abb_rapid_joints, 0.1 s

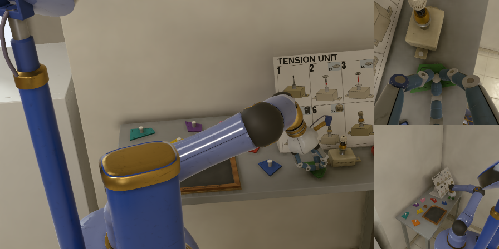R joints 116 61 67 100 87 -55 18, 202 -572 31, -1 -46 -89, -86 46 -23, 11, tips 0 -14 146, 11 7 147, -12 6 147. Torso joints 469. Camera -951 113 994, 82 -22 -52, -29 -95 -7
MoveAbsJ [116.3,61.4,66.6,100.0,87.4,-55.4,18.0], vmax, fine, tool0;
g_MoveTo 11.1;
Set_thumb [0.0,-13.7,146.1];
Set_index [11.3,6.6,146.6];
Set_middle [-12.2,6.5,146.6];
Set_torso [469.1];

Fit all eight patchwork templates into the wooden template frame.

MoveAbsJ [116.7,60.0,67.7,99.7,89.4,-56.0,16.5], vmax, fine, tool0;
g_MoveTo 0.0;
Set_thumb [0.0,-10.4,144.5];
Set_index [7.2,4.4,144.9];
Set_middle [-8.0,4.4,145.0];
